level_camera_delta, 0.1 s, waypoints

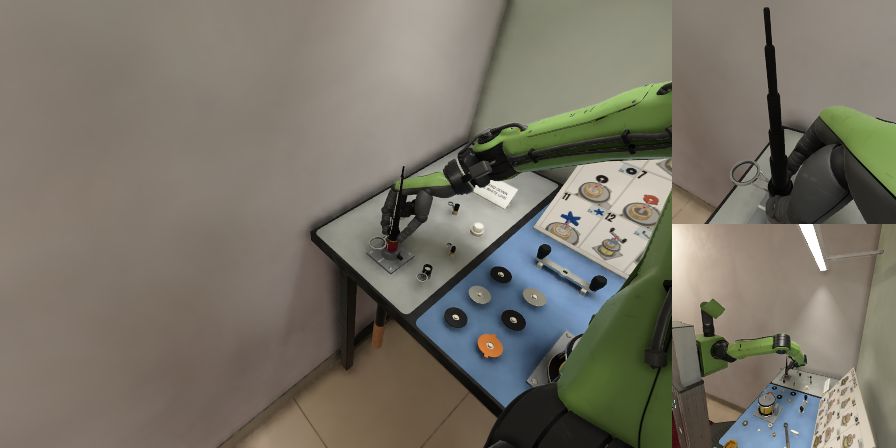R 104 448 434, -37 82 -43, -76 0 64, 8, tips 16 31 124, 15 63 126, 6 46 62, -10 43 56. Base. Head -27 44. Camera 516, -1 70 71, 100 2 0

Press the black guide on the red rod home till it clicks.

R500500500499502500492t505533486i508464482m500499501r500500500 B500500499 E501498
